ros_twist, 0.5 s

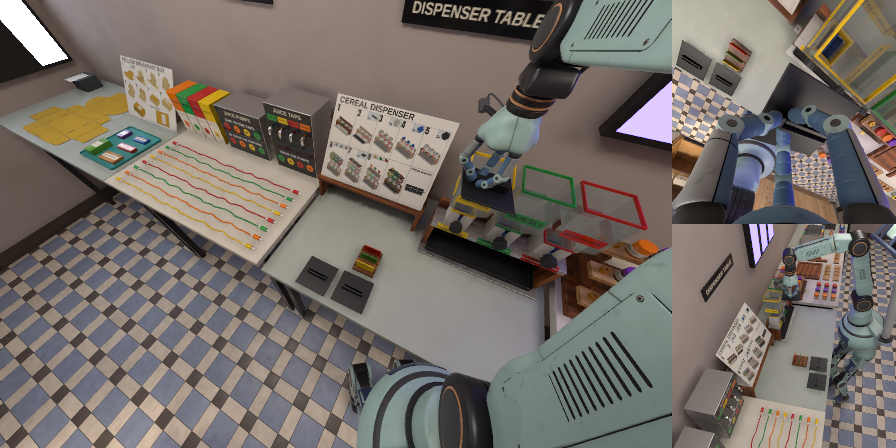R 393 -135 380, -1 0 -100, -41 -91 0, 9, tips 0 -10 143, 13 7 145, -12 6 146. Base. Camera 45 205 721, 58 -4 -81, -7 -100 0

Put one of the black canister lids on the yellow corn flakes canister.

twist: {linear: {x: 0.099, y: -0.093, z: 0.004}, angular: {x: 0.00, y: 0.00, z: -0.22}}
gripper: {position: 0.028}
thumb: {thumb_x: 0.000, thumb_y: -0.002, thumb_z: 0.002}
index: {index_x: -0.002, index_y: 0.002, index_z: 0.000}
middle: {middle_x: 0.000, middle_y: 0.000, middle_z: -0.002}
cmd_vel: {linear: {x: 0.000, y: 0.000}, angular: {z: 0.000}}
